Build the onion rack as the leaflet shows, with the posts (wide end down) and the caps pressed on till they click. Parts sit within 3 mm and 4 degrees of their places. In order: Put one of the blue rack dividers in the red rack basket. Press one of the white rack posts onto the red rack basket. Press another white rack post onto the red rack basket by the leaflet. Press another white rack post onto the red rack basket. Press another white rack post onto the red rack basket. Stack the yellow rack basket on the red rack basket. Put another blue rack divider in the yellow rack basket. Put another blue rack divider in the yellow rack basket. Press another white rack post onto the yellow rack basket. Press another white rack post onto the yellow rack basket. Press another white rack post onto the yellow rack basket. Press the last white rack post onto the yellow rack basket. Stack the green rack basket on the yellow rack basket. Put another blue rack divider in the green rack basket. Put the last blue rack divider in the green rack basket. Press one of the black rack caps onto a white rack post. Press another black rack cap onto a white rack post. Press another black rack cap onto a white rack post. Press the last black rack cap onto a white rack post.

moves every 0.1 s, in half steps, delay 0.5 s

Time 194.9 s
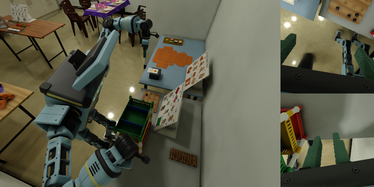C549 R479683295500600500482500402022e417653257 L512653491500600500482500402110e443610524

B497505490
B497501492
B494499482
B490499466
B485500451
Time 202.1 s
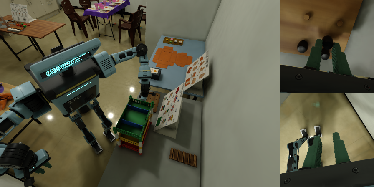C549 R384683287500600501430500429022e311653290 L508757443500600497469497405020e496648501

hold
hold
hold
hold
L501500501
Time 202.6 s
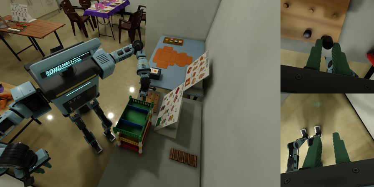C549 R384683287500600501430500429022e311653290 L508743443500600497469497405020e491649509

L503500503
L504498507
L505496509500498500500
L504498510501496499500e491508514
L503498509e491514514
L503500509e491514511
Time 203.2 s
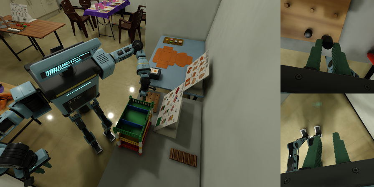C549 R384683287500600501430500429022e311653290 L508743444500600497470497405020e491650510

L503500506500498500500e491514511
L501500504e490516510
L500500503e493518510
Re497494500 L497502500e494520508
L497502497e497520506
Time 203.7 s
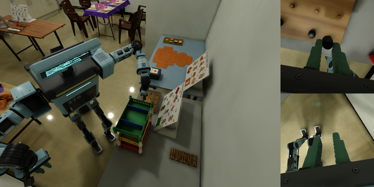C549 R384683287500600501430500429022e311653290 L509742446500600498471498404020e488652513

Re503508497 L496504493e500520503
L497500491500502500500e500516503
L496502490499504501500e500514500
L497500491
L497502491500502500500
